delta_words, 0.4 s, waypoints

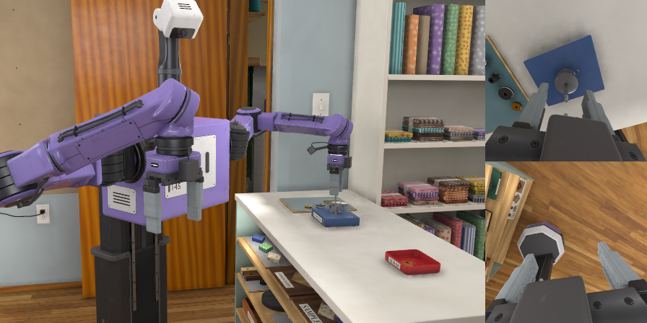R -120 274 953, 0 100 0, -61 0 -80, 94. L 317 396 1757, 0 100 0, -36 0 -93, 54. Base. Camera 506, 0 17 99, 100 -1 0

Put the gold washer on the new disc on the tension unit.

R right 0 L left 29 up 33 away 59 ccw 13 close 8 B500500500
